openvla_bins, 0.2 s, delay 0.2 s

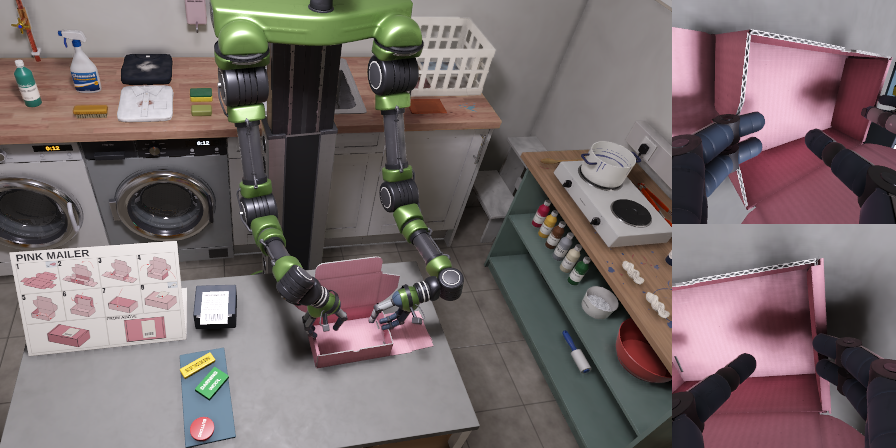R -32 298 1491, 1 70 72, -98 14 -12, 47, tips 0 -31 146, 12 32 149, -12 34 148. L 127 287 1538, -67 62 41, -70 -35 -62, 33, tips 0 26 145, 12 -24 146, -12 -25 146. Base. Camera 1354, 9 -71 -70

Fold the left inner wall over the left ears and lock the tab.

128 127 128 128 128 128 98 128 128 128 128 128 128 128 126 127 128 128 128 128 128 128 74 128 128 128 128 128 128 128 128 128 128 128 128
